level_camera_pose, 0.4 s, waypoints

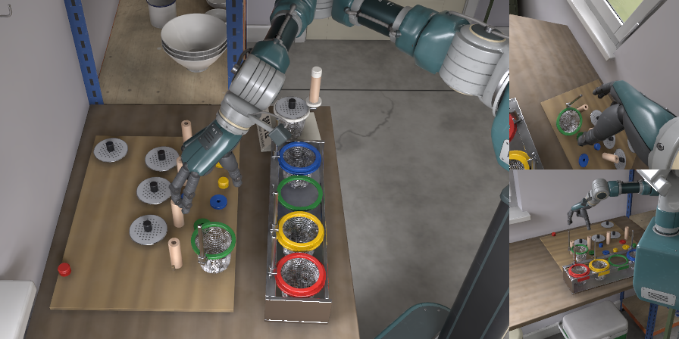R -70 828 719, 1 100 0, -86 1 -51, 93, tips 15 -7 124, 23 101 126, 6 101 125, -10 40 66, -21 39 60. Base. Camera 1047, 1 73 68, 100 -1 0
R483707430501600500414501449093t500500500i500500500m500500500r500500500l500500500 B500500500

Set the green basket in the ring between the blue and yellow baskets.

R482709430501600500413500451092r500500499
